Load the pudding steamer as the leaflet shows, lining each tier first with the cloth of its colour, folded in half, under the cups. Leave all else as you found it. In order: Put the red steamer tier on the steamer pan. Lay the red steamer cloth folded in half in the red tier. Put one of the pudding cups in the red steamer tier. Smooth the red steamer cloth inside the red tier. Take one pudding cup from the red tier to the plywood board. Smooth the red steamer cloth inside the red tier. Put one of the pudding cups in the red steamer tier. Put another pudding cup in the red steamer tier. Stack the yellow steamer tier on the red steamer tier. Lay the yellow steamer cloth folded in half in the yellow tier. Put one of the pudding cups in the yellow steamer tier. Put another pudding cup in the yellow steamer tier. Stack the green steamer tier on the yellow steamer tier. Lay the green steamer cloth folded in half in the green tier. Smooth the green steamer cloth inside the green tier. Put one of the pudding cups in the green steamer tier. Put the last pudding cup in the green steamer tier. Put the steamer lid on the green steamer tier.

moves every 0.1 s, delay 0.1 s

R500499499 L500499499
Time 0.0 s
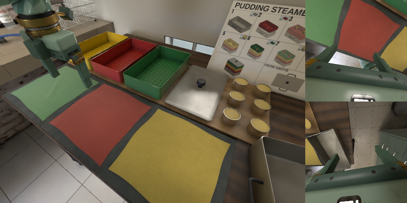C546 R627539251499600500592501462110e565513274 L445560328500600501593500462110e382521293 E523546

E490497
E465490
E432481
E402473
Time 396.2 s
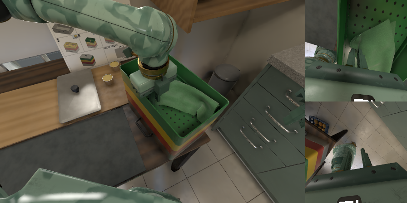C555 R596584291500600500598500479029e637533231 L504589313504600503583495555002e431520318 E512555

L500502500500500500504
L500502500500500500495
hold
L501502500
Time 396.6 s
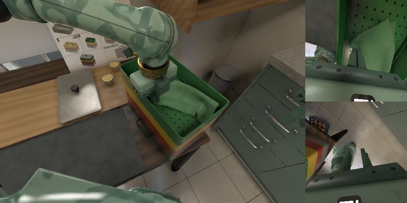C555 R596584291500600500598500479029e637533231 L504589313504600503583495555002e431520318 E512555

hold
L500502500
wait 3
L499500501
L499499502
L498497503500501500500
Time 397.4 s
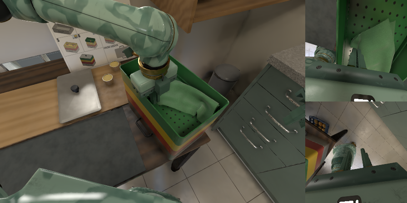C555 R596584291500600500598500479029e637533231 L504589313504600503583495555002e431520318 E512555

L497495503500502500500
L496496504500503500500
L496498506500504500500
L495499507500504500500
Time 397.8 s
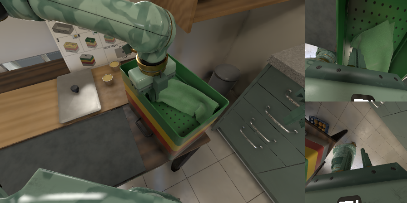C555 R596584291500600500598500479029e637532231 L503588315504600503585495553002e429520318 E512555

L495499507500504500500
L495499506500505500500
L495500506500505500500
L495500506500504500500
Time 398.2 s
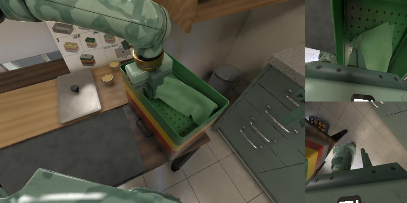C555 R596584291500600500598500479029e637532231 L501587318505600503588495547002e426521317 E512555

L495499506500504500500
L495499506
L495500506500501500500
L495500506
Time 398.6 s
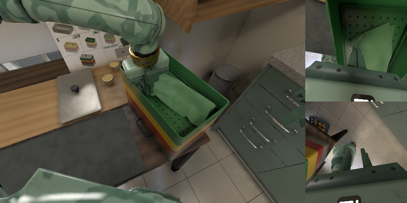C555 R596584291500600500598500479029e637532231 L499587321505600502591495542002e424522317 E512555

L495500506
L495499506
L494499506
L494500506
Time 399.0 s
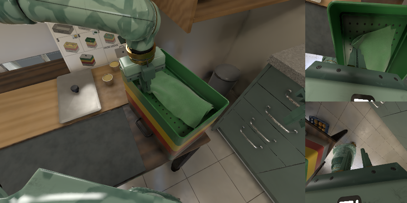C555 R596584291500600500598500479029e637532231 L497588324505600502591495542002e422523317 E512555

L495500505
L495500505
L496500504
L497500503
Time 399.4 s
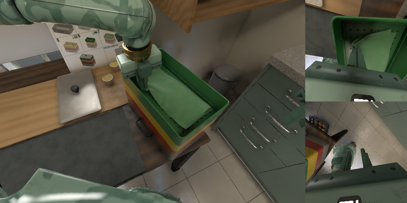C555 R596584291500600500598500479029e637532231 L494588327505600502591495542002e420523316 E512555

L497499502
L498499501
hold
L500500500
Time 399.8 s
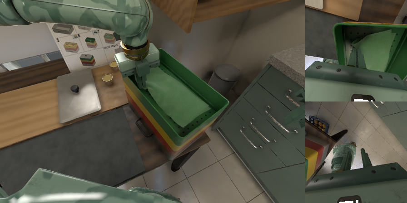C555 R596584291500600500598500479029e637532231 L493588328505600502591495542002e419523316 E512555

hold
L500500499500501500510
L499500499500501500507
L499500499
L499500498500500500506
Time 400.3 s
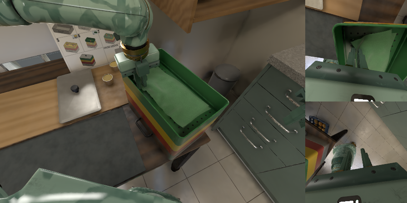C555 R596584291500600500598500479029e637532231 L493588328505600502591495541008e419524316 E512555

L498500498500500501500
L497497498501500503500
L497494498502500504500
L497492498502499504500
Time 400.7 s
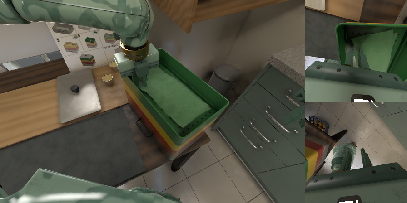C555 R596584291500600500598500479029e637532231 L492587327502600503591497541014e419523316 E512555

L498492498501500504500
L499492499
L500492500
L500491500e501499500
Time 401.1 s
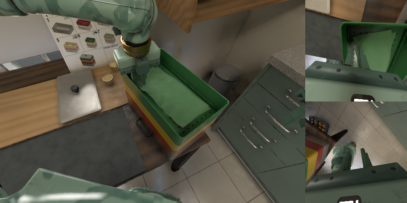C555 R596584291500600500598500479029e637532231 L491584327498600505591500541014e421519316 E512555

L501491500
L501492500
L500490500501500500508
L499482502502500501500
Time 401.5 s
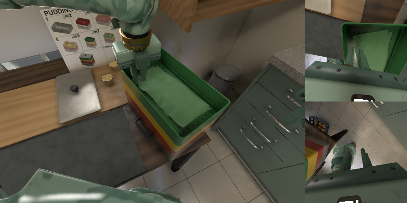C555 R596583290500600500598500479029e637532231 L492579326498600505591500541014e421517315 E512555

L498473505502501501507
L498470506503501501500
L498471505503501502500
L499482503
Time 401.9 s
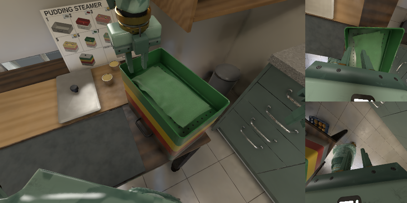C555 R596583290500600500598500479029e637532231 L491568329496600509592500540030e421510313 E512555

L500494501
hold
hold
L494500506502500500503
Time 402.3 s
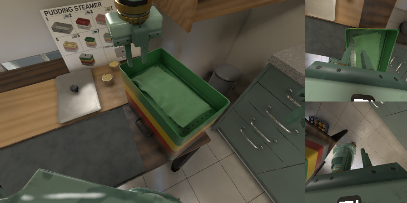C555 R596583290500600500598500479029e637532231 L491565329495599509592501540030e421507312 E512555

L488500515504501501508
L480500524506502502500
L475500530507502503506
L473499533508501503500
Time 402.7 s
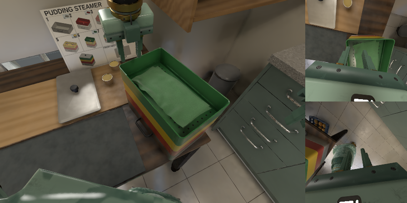C555 R596583290500600500598500479029e637532231 L484565337493598516593500538044e418508311 E512555

L473499533508501503505
L474500532508502503500
L474502531508502503503
L476510527506501503500
